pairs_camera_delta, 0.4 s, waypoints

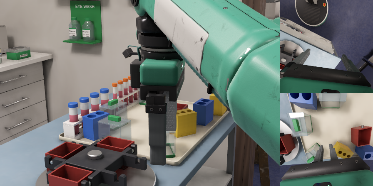R 39 24 1205, 2 96 28, 41 -27 87, 21. L 36 65 561, 2 96 28, -20 28 -94, 110. Base. Camera 1354, -2 -96 -28

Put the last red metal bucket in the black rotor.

R: position x=+67 y=-25 z=+117 rotation rx=+0.1 ry=-0.9 rz=-0.8 | L: position x=+0 y=-1 z=+1 rotation rx=-0.1 ry=+0.0 rz=+0.0 | base forward=+0 left=+0 turn_left=+0.0
